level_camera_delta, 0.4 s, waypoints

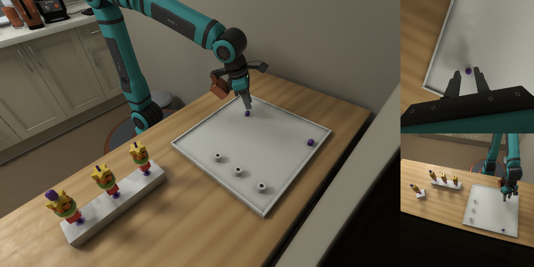R 151 473 639, 33 94 -6, -19 0 -98, 31. Camera 540, -4 70 72, 100 6 0

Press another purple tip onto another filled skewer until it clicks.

R500504500500500500500
